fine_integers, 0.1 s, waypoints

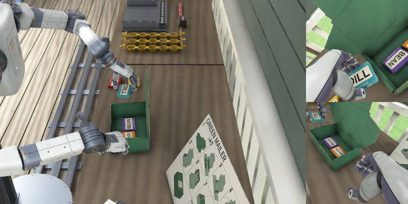R 457 -302 129, -20 37 -91, 88 47 0, 46, tips 15 16 124, 21 77 125, 4 77 125, -12 77 121, -28 80 109. L 532 86 119, 0 0 -100, -98 22 0, 51, tips 14 -12 124, 21 -78 125, 4 -78 126, -13 -78 121, -27 -73 109. Base. Camera 513 -1394 1135, 8 80 -59, 99 -11 -1
45658,-30186,12930,-14132,-23612,-3111,4599,1525,1620,12412,2091,7706,12542,393,7731,12498,-1200,7746,12114,-2751,7995,10939,53228,8566,11880,-19604,24512,-63,5063,1406,-1237,12421,2105,-7777,12515,412,-7824,12558,-1261,-7830,12115,-2734,-7311,10900,0,0,0

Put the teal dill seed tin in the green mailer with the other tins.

46055,-30229,12930,-14305,-23458,-3257,4680,1505,1562,12427,2085,7677,12539,395,7711,12494,-1198,7670,12134,-2717,7924,10931,52590,2601,11880,-20167,24087,-50,3625,1462,-3553,12030,2016,-6450,12301,381,-7061,12349,-1241,-7471,12052,-2727,-7296,10899,3,-5,2
